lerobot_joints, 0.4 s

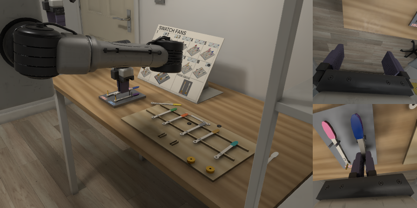R joints 80 7 -98 95 -101 82 -91, 444 71 62, 0 0 -100, 1 -100 0, 9. L joints 16 107 -5 126 110 -89 32, 332 443 304, 0 0 -100, 0 -100 0, 94. Torso joints 383. Base. Camera -146 -890 538, 56 70 -44, 78 -63 0
{"right_j1.pos": 79.6, "right_j2.pos": 7.0, "right_j3.pos": -98.1, "right_j4.pos": 94.6, "right_j5.pos": -101.2, "right_j6.pos": 81.7, "right_j7.pos": -91.3, "right_grip.pos": 9, "left_j1.pos": 15.6, "left_j2.pos": 107.3, "left_j3.pos": -5.4, "left_j4.pos": 125.8, "left_j5.pos": 109.7, "left_j6.pos": -88.8, "left_j7.pos": 32.5, "left_grip.pos": 100, "t1.pos": 382.5, "forward.pos": 0.0, "left.pos": 0.0, "turn_left.pos": 0.0}

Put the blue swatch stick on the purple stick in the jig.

{"right_j1.pos": 78.3, "right_j2.pos": 6.9, "right_j3.pos": -99.1, "right_j4.pos": 93.6, "right_j5.pos": -102.6, "right_j6.pos": 80.5, "right_j7.pos": -91.7, "right_grip.pos": 0, "left_j1.pos": 15.6, "left_j2.pos": 107.3, "left_j3.pos": -5.4, "left_j4.pos": 125.8, "left_j5.pos": 109.7, "left_j6.pos": -88.8, "left_j7.pos": 32.5, "left_grip.pos": 100, "t1.pos": 382.5, "forward.pos": 0.0, "left.pos": 0.2, "turn_left.pos": 0.0}
